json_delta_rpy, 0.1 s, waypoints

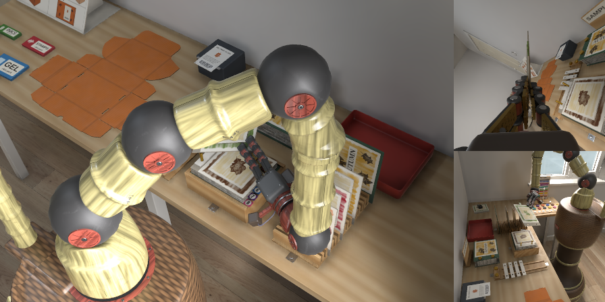R 444 -48 1065, 47 88 -4, 45 -28 -85, 1. Base. Camera -253 -620 2075, 49 45 -75, 61 -79 -8

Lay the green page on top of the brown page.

{"arm": {"position": {"x": -0.7, "y": 5.7, "z": -14.8}, "rotation": {"roll": 2.0, "pitch": 3.4, "yaw": -2.8}, "grip": 0.00}}
